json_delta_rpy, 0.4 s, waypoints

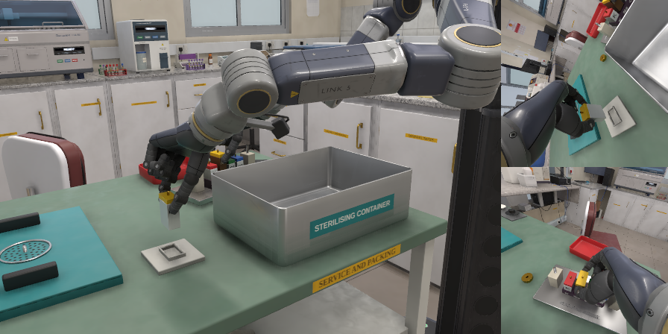R 567 131 83, 39 28 -88, 71 -70 9, 17, tips 15 23 124, 16 67 125, 7 43 69, -10 40 62, -21 40 55. L 615 447 101, 39 17 -90, -56 82 -9, 17, tips 15 -23 124, 16 -66 125, 7 -44 69, -10 -40 61, -21 -40 55. Base. Camera 464 1079 347, 3 -95 -30, -100 -2 -3

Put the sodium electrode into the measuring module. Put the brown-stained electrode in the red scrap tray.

{"right": {"position": {"x": 10.2, "y": -9.8, "z": 50.0}, "rotation": {"roll": -0.4, "pitch": 0.1, "yaw": 0.0}, "grip": 0.03, "thumb": {"thumb_x": 1.9, "thumb_y": 18.8, "thumb_z": -4.9}, "index": {"index_x": 2.2, "index_y": -18.8, "index_z": -5.9}, "middle": {"middle_x": 0.0, "middle_y": 0.0, "middle_z": -3.9}, "ring": {"ring_x": 0.0, "ring_y": 0.5, "ring_z": -3.3}, "little": {"little_x": 0.0, "little_y": 0.2, "little_z": -2.9}}, "left": {"position": {"x": -18.1, "y": -80.4, "z": 60.0}, "rotation": {"roll": -0.1, "pitch": 0.1, "yaw": 0.0}, "grip": 0.03, "thumb": {"thumb_x": 1.8, "thumb_y": -19.9, "thumb_z": -4.9}, "index": {"index_x": 2.4, "index_y": 18.0, "index_z": -6.0}, "middle": {"middle_x": 0.0, "middle_y": 0.0, "middle_z": -4.4}, "ring": {"ring_x": 0.0, "ring_y": -0.5, "ring_z": -3.4}, "little": {"little_x": -0.1, "little_y": -1.0, "little_z": -3.1}}, "base": {"forward": 0.1, "left": 0.0, "turn_left": 0.0}}
